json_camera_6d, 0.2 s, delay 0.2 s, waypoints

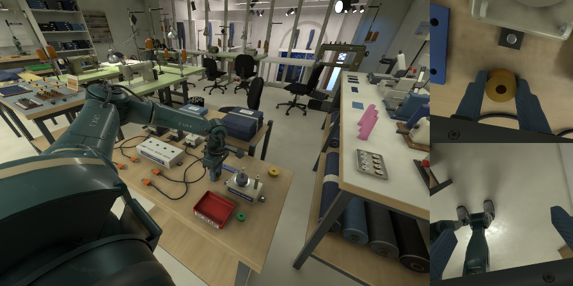R 480 291 142, 0 82 57, 74 38 -55, 110. L 4 128 661, -1 82 57, -53 48 -70, 33. Base. Head 42 35. Camera 501, 0 -82 -57
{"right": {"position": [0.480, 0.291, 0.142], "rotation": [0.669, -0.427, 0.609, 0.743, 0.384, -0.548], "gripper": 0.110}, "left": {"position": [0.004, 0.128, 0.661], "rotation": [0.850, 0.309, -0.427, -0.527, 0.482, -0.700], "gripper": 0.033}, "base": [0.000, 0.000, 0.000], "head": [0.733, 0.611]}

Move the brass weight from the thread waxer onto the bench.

{"right": {"position": [0.480, 0.291, 0.142], "rotation": [0.669, -0.427, 0.609, 0.743, 0.384, -0.548], "gripper": 0.110}, "left": {"position": [0.004, 0.128, 0.661], "rotation": [0.844, 0.318, -0.432, -0.536, 0.478, -0.695], "gripper": 0.043}, "base": [0.000, 0.000, 0.000], "head": [0.732, 0.611]}
